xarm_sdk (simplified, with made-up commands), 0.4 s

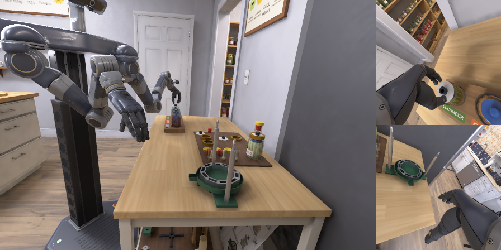R 475 -77 209, 0 0 -100, 100 0 0, 96, tips 15 -12 123, 21 106 124, 4 106 125, -13 107 122, -28 104 102. L 23 729 170, 0 0 -100, -8 -100 0, 37, tips 15 -20 125, 23 -73 126, 6 -72 126, -10 -41 59, -22 -40 54. Base. Camera 927 -436 406, -53 80 -28, 82 56 5
right.set_servo_cartesian([474.7, -76.8, 208.9, -179.9, 0.1, 90.0])
right.set_gripper_position(850)
right.move_thumb(14.9, -12.0, 123.1)
right.move_index(21.1, 105.6, 124.2)
right.move_middle(3.9, 106.3, 125.3)
right.move_ring(-12.5, 106.7, 121.6)
right.move_little(-28.2, 104.4, 102.2)
left.set_servo_cartesian([23.3, 729.3, 170.3, 180.0, -0.2, -4.7])
left.set_gripper_position(330)
left.move_thumb(14.6, -20.1, 124.8)
left.move_index(23.3, -72.9, 126.1)
left.move_middle(6.4, -72.0, 125.6)
left.move_ring(-9.8, -41.3, 58.9)
left.move_little(-22.1, -40.1, 53.6)
base.move(0.0, 0.0, 0.0)

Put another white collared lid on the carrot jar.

right.set_servo_cartesian([474.8, -77.0, 208.8, -179.8, 0.1, 90.0])
left.set_servo_cartesian([95.1, 697.2, 177.1, 180.0, -0.1, -9.4])
left.set_gripper_position(336)
left.move_thumb(14.7, -20.3, 124.8)
left.move_index(23.3, -72.8, 126.1)
left.move_middle(6.4, -73.7, 125.6)
left.move_ring(-9.8, -40.8, 63.5)
left.move_little(-21.5, -39.6, 58.3)
base.move(-0.1, -0.1, 0.0)
